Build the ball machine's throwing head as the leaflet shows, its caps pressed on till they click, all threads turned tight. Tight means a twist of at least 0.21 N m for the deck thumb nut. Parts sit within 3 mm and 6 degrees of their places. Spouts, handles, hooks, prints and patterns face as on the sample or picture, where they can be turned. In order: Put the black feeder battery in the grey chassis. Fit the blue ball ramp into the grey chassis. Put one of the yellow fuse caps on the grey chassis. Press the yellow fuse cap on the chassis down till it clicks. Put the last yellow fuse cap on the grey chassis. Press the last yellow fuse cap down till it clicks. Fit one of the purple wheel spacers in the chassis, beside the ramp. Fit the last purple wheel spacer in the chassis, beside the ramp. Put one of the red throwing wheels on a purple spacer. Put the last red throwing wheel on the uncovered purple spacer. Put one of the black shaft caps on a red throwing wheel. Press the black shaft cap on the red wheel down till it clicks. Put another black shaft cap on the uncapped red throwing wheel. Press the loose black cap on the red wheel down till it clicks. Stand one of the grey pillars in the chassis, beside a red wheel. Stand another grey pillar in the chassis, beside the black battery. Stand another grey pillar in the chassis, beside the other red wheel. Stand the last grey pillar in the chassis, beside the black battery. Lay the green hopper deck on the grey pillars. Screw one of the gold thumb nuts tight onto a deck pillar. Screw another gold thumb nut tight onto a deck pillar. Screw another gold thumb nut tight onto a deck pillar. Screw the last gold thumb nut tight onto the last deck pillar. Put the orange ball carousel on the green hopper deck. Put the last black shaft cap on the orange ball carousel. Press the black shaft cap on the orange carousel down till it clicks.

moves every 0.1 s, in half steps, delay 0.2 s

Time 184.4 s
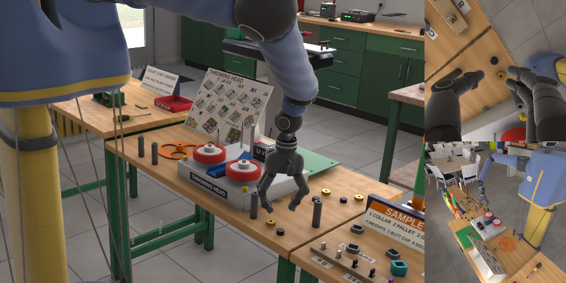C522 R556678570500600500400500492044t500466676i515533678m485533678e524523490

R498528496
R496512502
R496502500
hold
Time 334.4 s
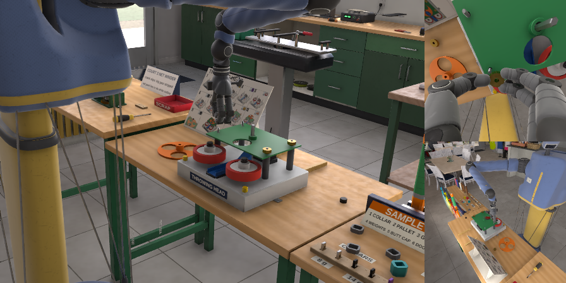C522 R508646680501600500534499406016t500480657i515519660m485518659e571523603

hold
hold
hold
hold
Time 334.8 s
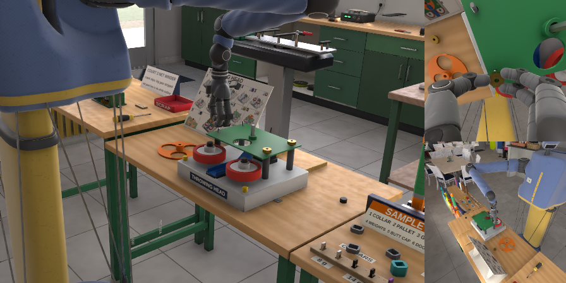C522 R508649681500600500536500407016t500480657i515519660m485518659e571525603

hold
hold
R498500502
R498502504
R498504504
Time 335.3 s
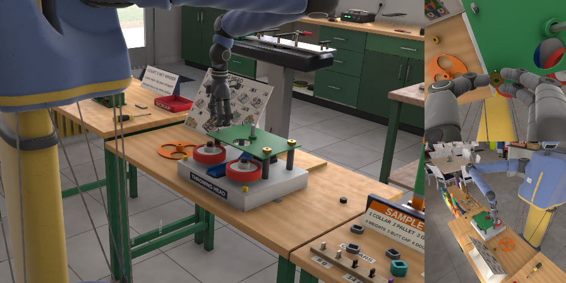C522 R508649681500600501536500407016t500480657i515519660m485518659e571525603

R498506502
R496508500
R496508500
R496508498t500510495m500492497
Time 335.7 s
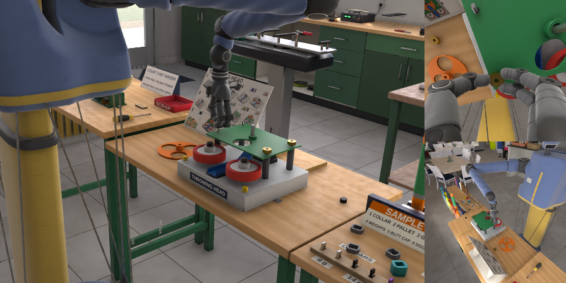C522 R508651682500600501536500407016t500480657i515519660m485517659e571527604

R496512498
R496514498
R498498500t500512494i500488494m500491497
R496494498
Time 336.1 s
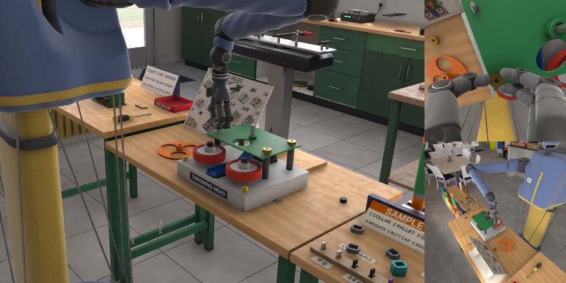C522 R508652682501600501536500407015t500480657i515518659m485517658e571527604

Rt500513494i500487494
hold
hold
hold
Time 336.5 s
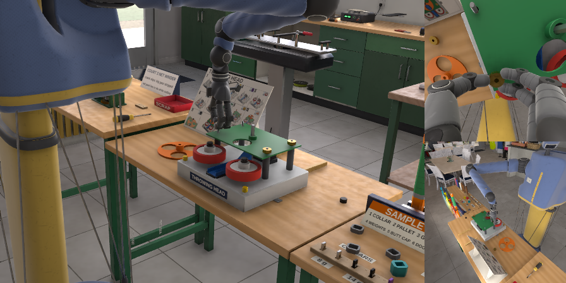C522 R508651682500600501536500407015t500480657i515518659m485517659e571527604

R496500500
R496502500t500512494i500488494m500492496
R496506500
R496508500t500511495i500489494m500493497
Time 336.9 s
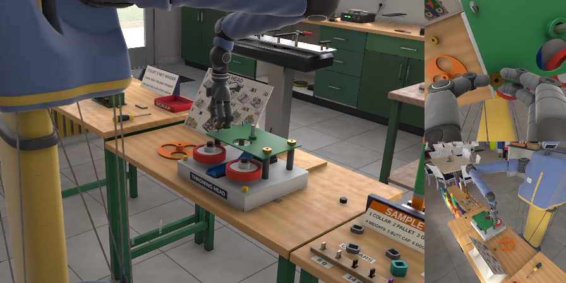C522 R508651681500600501536500407015t500480657i515518659m485516659e571527604

R496512500
R496514500
R496516498t500513494i500488495m500492498
R496518498t500514493m500490497
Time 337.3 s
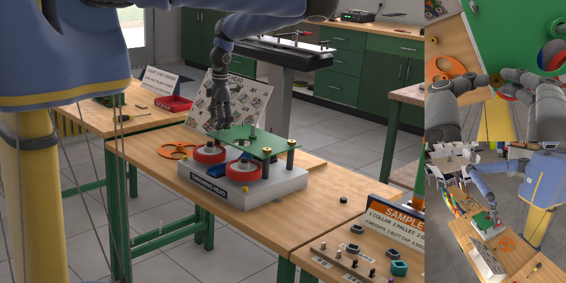C522 R508652682500600500536500407015t500480657i515518658m485516657e571528604

R498498500t500515493i500487496
R496494500
Ri500486494m500490496
hold
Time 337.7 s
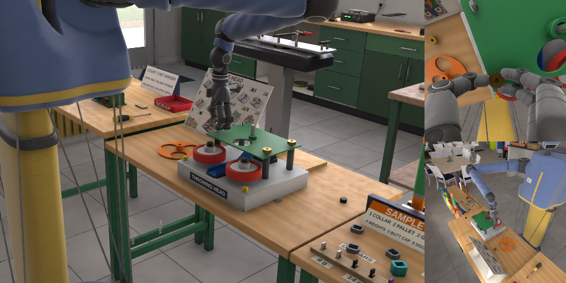C522 R508652682500600500536500407015t500480657i515519659m485516658e571528604

hold
hold
R496494500
R498486500t500512494i500487494
R498482502m500491495
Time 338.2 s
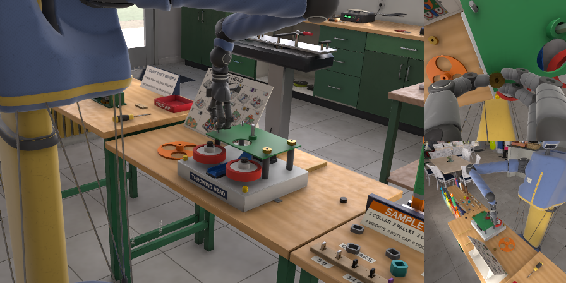C522 R508652682500600500536500407015t500480657i515519659m485516658e571528604

R498482502t500511495i500488495m500491496
Rm500492496
Rt500510495i500489495
hold
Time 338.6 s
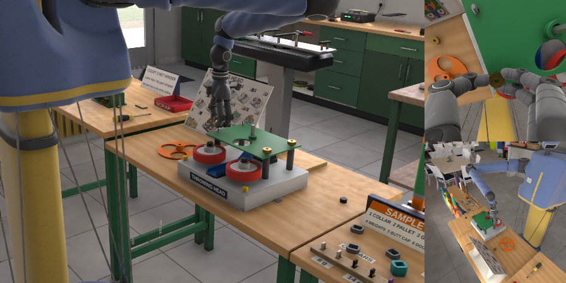C522 R508649682500600501536500407015t500480657i515519659m485516658e571526603

hold
R496498500
R496500500
R496504500
R496508500
R496510500
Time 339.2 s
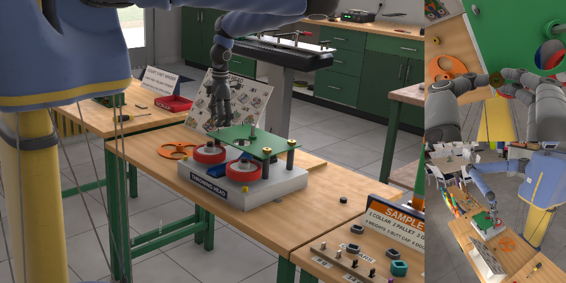C522 R508650682500600501536500407015t500480657i515519659m485516658e571527603

R496510500
R498508500
R498508500
R498510500
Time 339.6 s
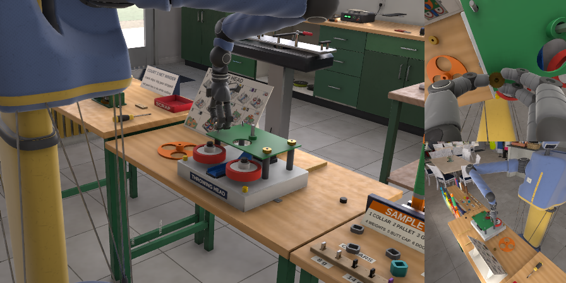C522 R508652681500600500536500407015t500480657i515519659m485516658e571529603

R498512500
R500510502
R500512502
R500510502
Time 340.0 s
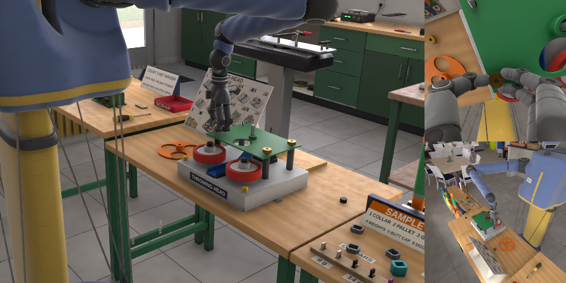C522 R508655681500600501536500407015t500480657i515519659m485516658e571530603

Rt500511494i500488495m500491495
R502502502
hold
hold
R500500502498534502500t500511495m500490495
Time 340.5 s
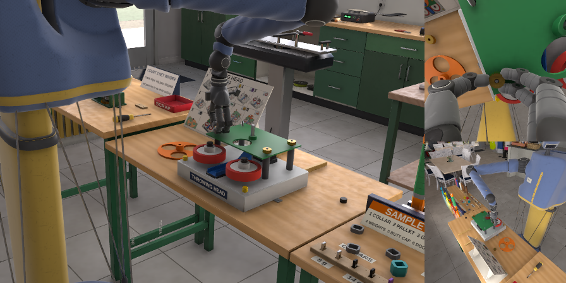C522 R508656681501600501536500407015t500480657i515519659m485516658e571531604

R500500502498570502500e500508492
R500500502498590502500
R500498502500598500500
R500498502500600500500e499512486
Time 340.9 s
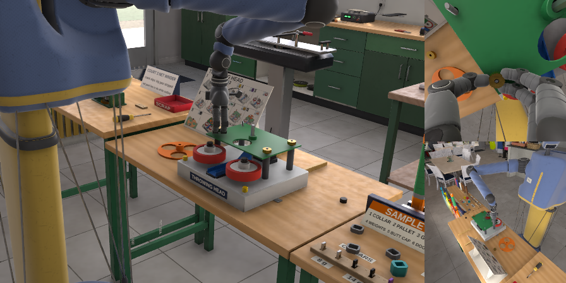C522 R508656681500600500496500400015t500480657i515519659m485516658e571532603

R500498500500600500500
R500498500500600500500
R500498500500598500500e499514484
R500500498500598500500t500510495i500489496
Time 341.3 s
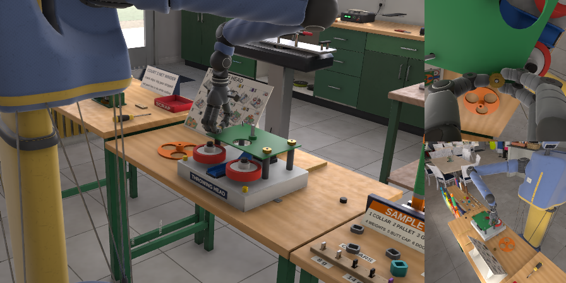C522 R508656681500600500425500433015t500480657i515519659m485516658e570535601

R498500498500600500500
R498498498500598500500e499510486
R498500498500598500500
R498500498500598500500
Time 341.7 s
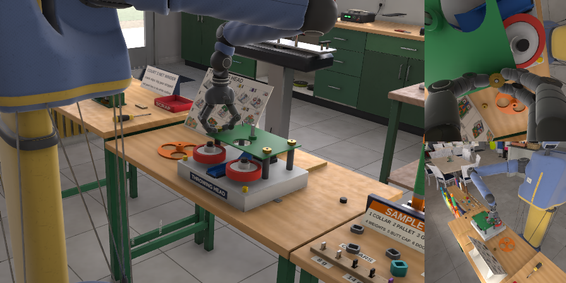C522 R508656681500600500400500499015t500480657i515519659m485516658e570538600

R498498498500598500500e501512480
R496500498502598500500
R496500498502596500500e497512486
R496500498500596500500e502492496
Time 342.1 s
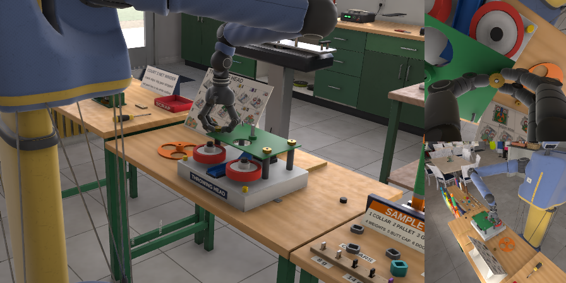C522 R509656681500600501423500564015t500479657i515519659m485516658e570540598

R494498498500596500500e504474504
R494498498500598500500e502480502
R494498498500598500500t500510496i500491497m500491494
R494498498500598500500
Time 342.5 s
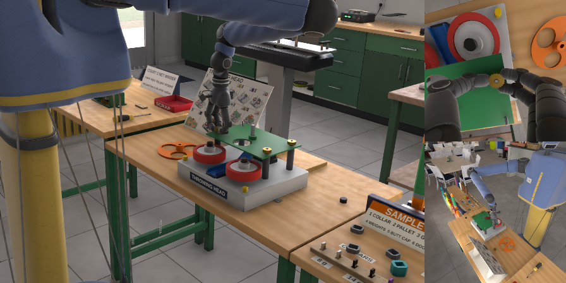C522 R508656680500600500474500597015t500479657i515518659m485516658e570537599

R492498498500598498500m500491493e500514492
R492498500500598498500e500510496
R492498502500594498500e500510496
R494498502500564498500e500508496
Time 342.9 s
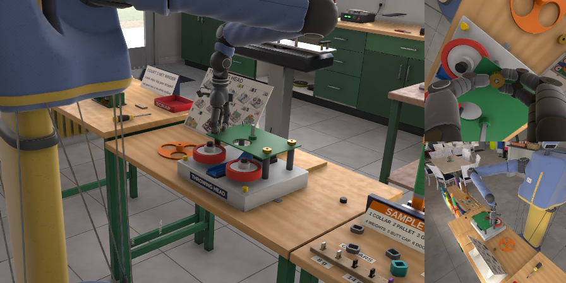C522 R508656680500600500543500590015t500479657i515519659m485516658e570539599

hold
hold
hold
R494498502500496500500t500506498i500495499m500494497e502492498
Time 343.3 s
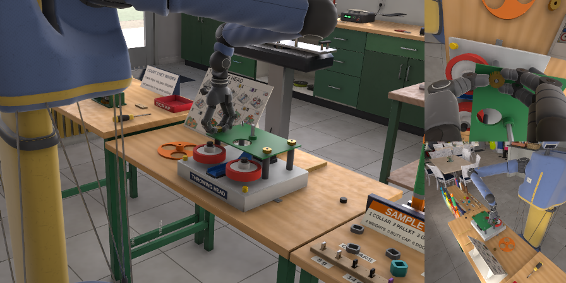C522 R508656680500600500567500575015t500479657i515519659m485516658e570540599

R494498504500490500500t500501500i500499500m500499500e502480506
R496498504500472500500t500499500i500501500m500501500e503466512
R496498504500450498500t500497500i500502500m500503500
R498498502500426498500t500496500i500503500m500504499
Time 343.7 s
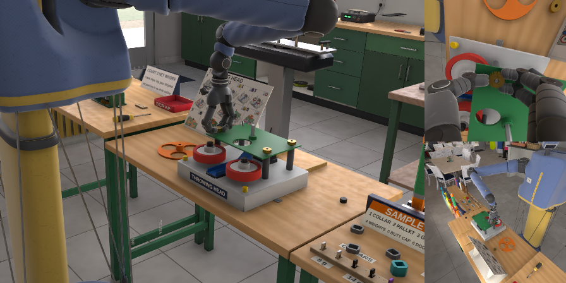C522 R508656680500600500557500582018t500478658i515520659m485517659e570536600

R500498500500408500500i500504500m500504499e502486494
R502498500500402500500t500497499i500502500
R504496504500400500500t500499500i500502500m500503500
R504496506500402500500m500503501e498490502
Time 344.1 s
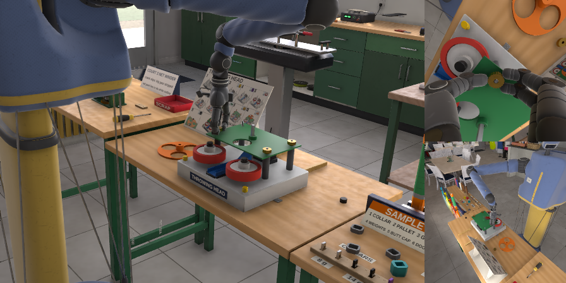C522 R508656680500600500495500600026t500474657i515523659m485521658e571532601

R502496508500402498500t500500501i500501501m500503502
R498498508500402498500i500501501e502486506
R494498508500402500500e500486508
R495498510500400500500e501484510
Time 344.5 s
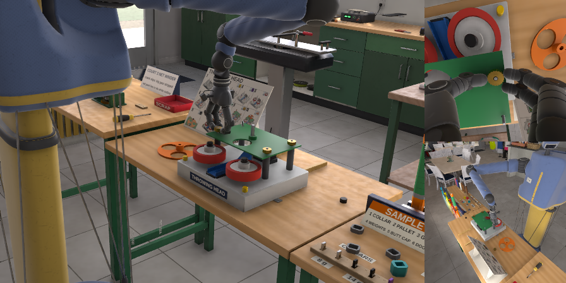C522 R509656682500600500438500578028t500474658i515524660m485524660e571530603

R493496510500398500500m500501500
R488498509500398500500
R484498505500398500500e499490514
R484498503500398500500e499488514
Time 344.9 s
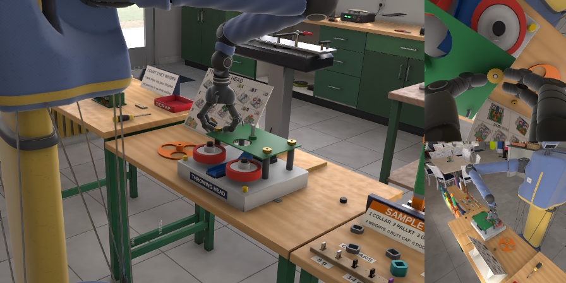C522 R508656684499600500400499508029t500474658i515524660m485525660e571527607

R482496501500398500500e497490514
R484496497500400498500e500498504
R484498493500400498500e502508496
R485500489500402500500e500508492
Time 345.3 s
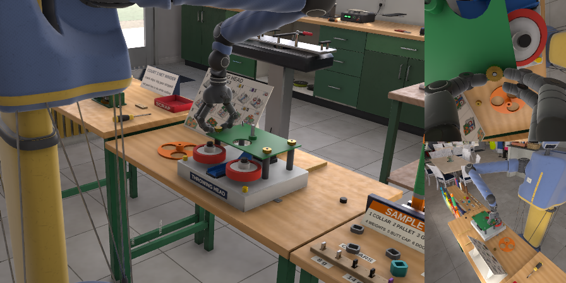C522 R505656683500600500421500439029t500474658i515524660m485525660e570525611

R487498487500400500500e503494490
R489496485500400500500e503488490
R493496482500400500500e501488486
R497498482500402500500e505488486
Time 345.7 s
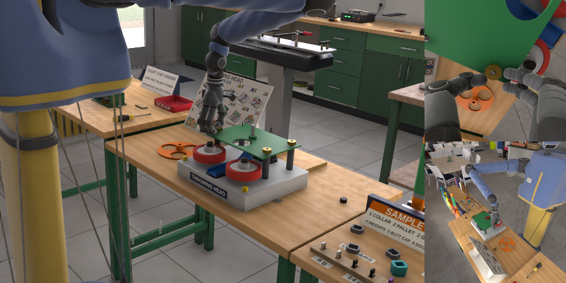C522 R503656680500600500481500402029t500474658i515524660m485525660e571524611

R501498482500404500500e503486480
R505498482500404500500
R509498483500404500500
R513498485500406500500
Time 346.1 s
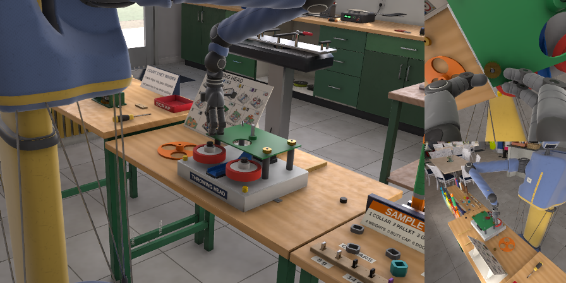C522 R504656677500600500541500409029t500474658i515524660m485525660e571521608

R515496489500408500500e503482478
R518496493500406500500e503480482
R520498497500406500500e501482484
R522498503500406500500
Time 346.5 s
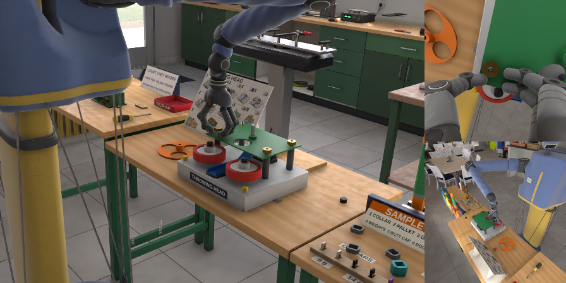C522 R508656674500600500593500463029t500474658i515524660m485525660e571518605

R523498511500406498500
R523496517500410498500
R509498512500468500500
R490498501500540500500
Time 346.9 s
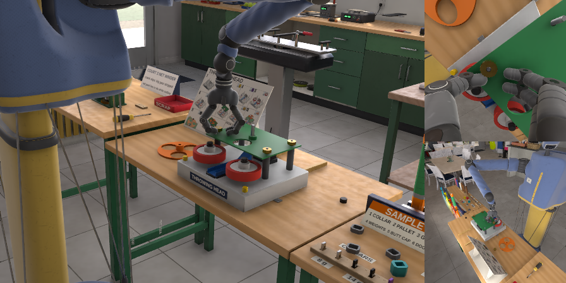C522 R513656676500600500598500520029t500473658i515524660m485525660e571515604

R482496497500582500500
R478496499500594500500e502512502
R476498503500596500500e500510506
R478498509500598500500e500512506
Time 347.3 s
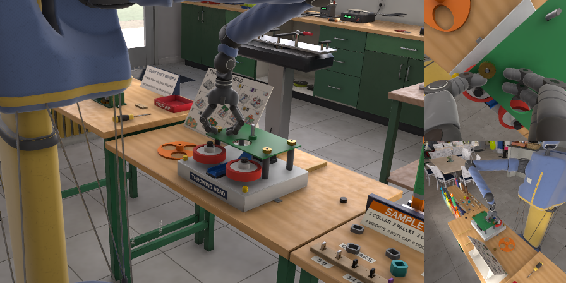C522 R510656675500600500596500470030t500473659i515524660m485525660e571518604

R483498513500600500500t500501500
R487498513500600500500
R493498510500600500500e500514498
R495498510500600500500t500502499
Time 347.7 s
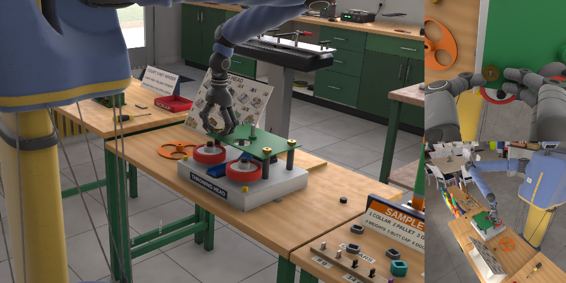C522 R506656677499600500554500416030t500472659i515524660m485525660e571521606

R497498510498602500500
R500498508498602500500t500503499
R502498504500602500500e501514488
R502498500500604500500t500504499
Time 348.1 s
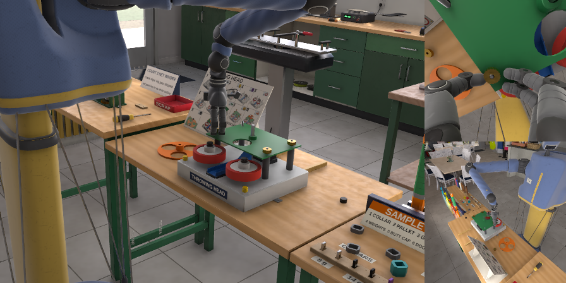C522 R506656680499600500486500401031t500472659i515524660m485525660e571524607

R500498498500604500500
R500496496500602500500e501512482
R498498492500598500500t500505498e500498492
R494498492500598500500e500494494
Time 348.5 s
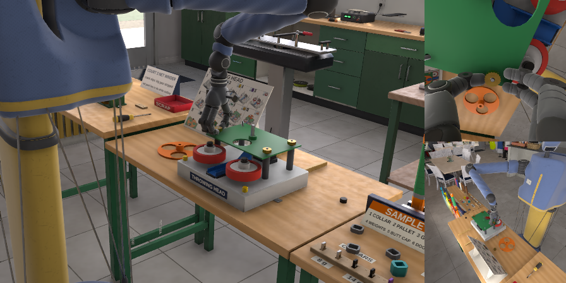C522 R507656680499600500430500429031t500471660i515524660m485525660e571526605

R490498493498598500500t500506497e500504492
R486496493498600500500e499514490
R484496497500598500500t500507497e500516492
R480502501500598500500t500507497e498520496
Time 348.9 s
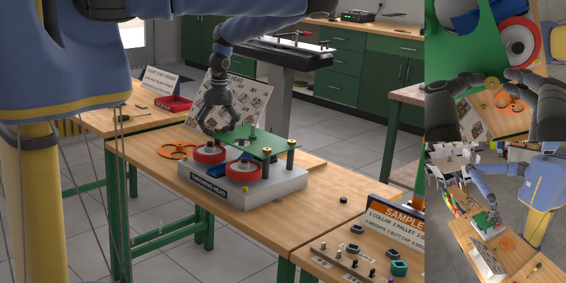C522 R507656679500600500400500491031t500472659i515524660m485525660e571526605

R478500505500600500500e496520502
R479500511500600498500t500507497e500520506
R481500515500598498500t500508497e499522510
R485498521500598500500e497516512
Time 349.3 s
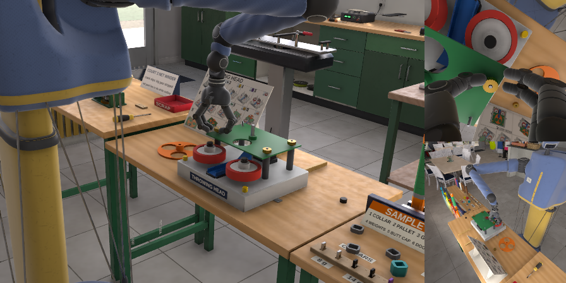C522 R504656679500600500418500558030t500472659i515524660m485525660e571529606

R490496527500598500500e499510512
R496498528500598500500e497512512
R504498530500602498500e498516508
R510498527500602498500e500512502
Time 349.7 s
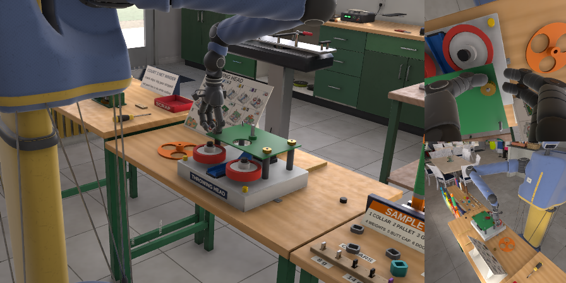C522 R502656683500600500475500597028t500475658i515524660m485525660e570532610

R518496527500604500500t500504498e498510498
R521496523500606500500t500503499e499512490
R519496515500584500500t500502499e499510488
R510496507500544500500t500500499
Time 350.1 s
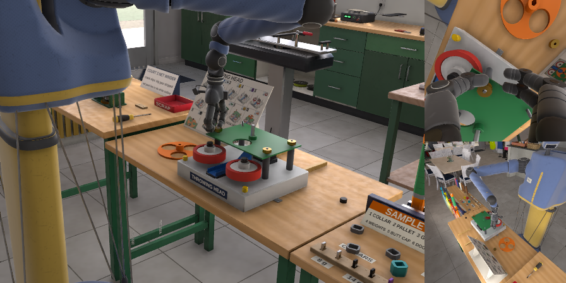C522 R505656688500600500547500588025t500477657i515524660m485525660e570534611

Rt500499500
Rt500498500
Rt500498501
Rt500497501
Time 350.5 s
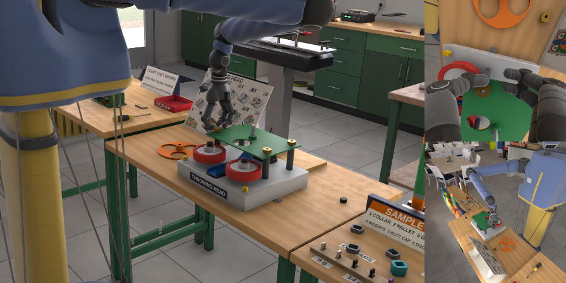C522 R507656689500600500563500578026t500477657i515524660m485525660e570535610

R494498498500492498500
R479498489502454498500t500497501
R465498480502414500500e500494498
R468498474500396500500t500498501
R480498471500394500500t500500501
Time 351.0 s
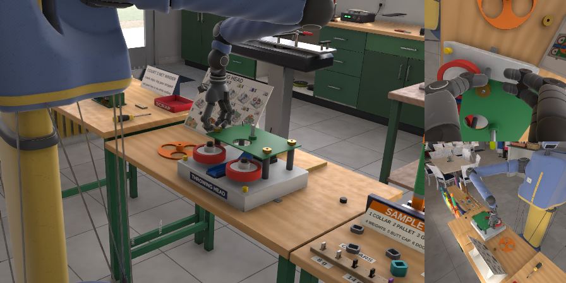C522 R503656687500600501536499593029t500474658i515524660m485525660e570534611

R492498470500400500500e502494472
R500498472500404500500e504488468
R507496478500406500500e504484468
R511498481500406500500e502484470
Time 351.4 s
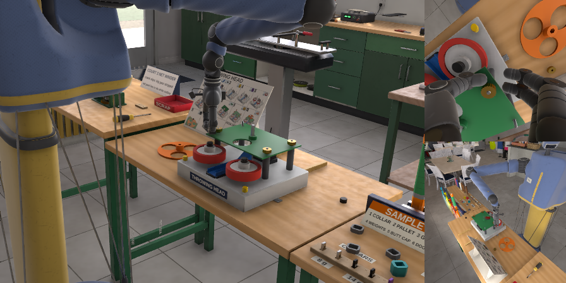C522 R501656682500600501473499596029t500473659i515524660m485525660e570532607

R513498485500406500500
R516498491500406500500
R518496495500406498500
R516496501500406498500e501484490
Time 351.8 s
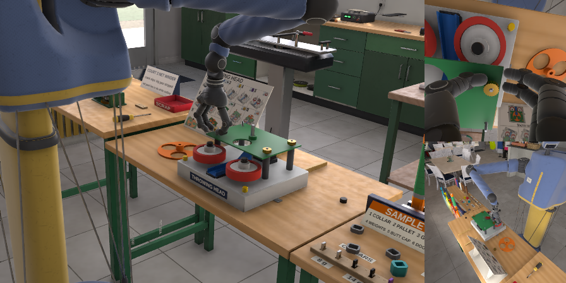C522 R504656678499600501418499557029t500474659i515524660m485525660e571529602

R514498507500404500500e500482498
R509498512500406500500e500482504
R505498512500404498500
R501496514500402498500
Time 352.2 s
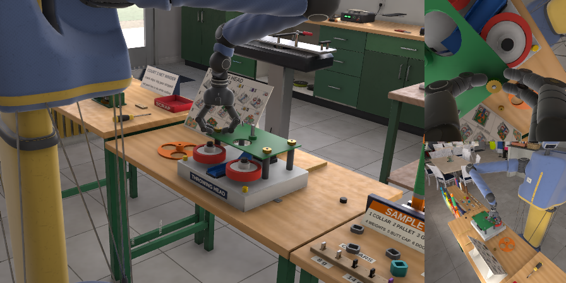C522 R508656679499600500401499484029t500474659i515524660m485525660e571526603

R495498512500400500500
R491496511500398500500e499484516
R488498507500396500500
R486498505500398498500
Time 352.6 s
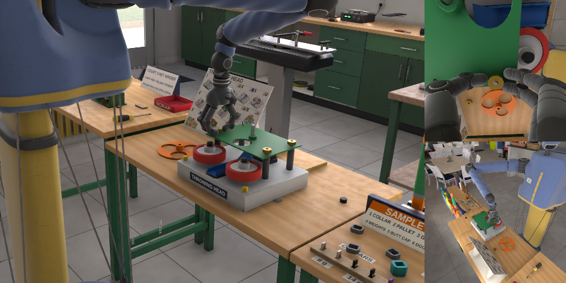C522 R508656681499600500437499422029t500474659i515524660m485525660e571523607

R484498499500398500500e501490514
R486496493500398500500e500482508
R489496487500398500500e502486498
R491498482500400500500e502490492
